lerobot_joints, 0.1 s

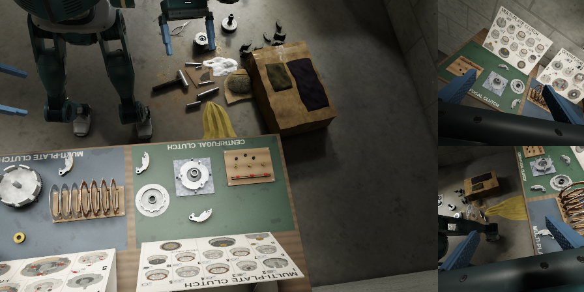R joints 62 32 -36 106 -79 91 -30, 424 -50 1108, -8 74 -67, 99 12 2, 110. L joints 6 85 49 132 -102 96 57, 371 404 1253, 83 16 -53, 31 -93 21, 110. Torso joints 390. Base. Camera 953 338 2036, -36 14 -92, 7 99 13
{"right_j1.pos": 62.3, "right_j2.pos": 32.0, "right_j3.pos": -36.0, "right_j4.pos": 105.7, "right_j5.pos": -78.5, "right_j6.pos": 90.7, "right_j7.pos": -30.5, "right_grip.pos": 100, "left_j1.pos": 6.3, "left_j2.pos": 84.7, "left_j3.pos": 48.8, "left_j4.pos": 132.0, "left_j5.pos": -101.7, "left_j6.pos": 95.9, "left_j7.pos": 57.4, "left_grip.pos": 100, "t1.pos": 389.8, "forward.pos": 0.0, "left.pos": 0.0, "turn_left.pos": 0.0}

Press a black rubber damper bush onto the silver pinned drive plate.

{"right_j1.pos": 62.3, "right_j2.pos": 32.0, "right_j3.pos": -36.0, "right_j4.pos": 105.9, "right_j5.pos": -78.6, "right_j6.pos": 90.7, "right_j7.pos": -30.4, "right_grip.pos": 100, "left_j1.pos": 6.3, "left_j2.pos": 84.5, "left_j3.pos": 48.9, "left_j4.pos": 132.1, "left_j5.pos": -101.6, "left_j6.pos": 96.0, "left_j7.pos": 57.3, "left_grip.pos": 100, "t1.pos": 389.8, "forward.pos": 12.7, "left.pos": 33.5, "turn_left.pos": 0.5}
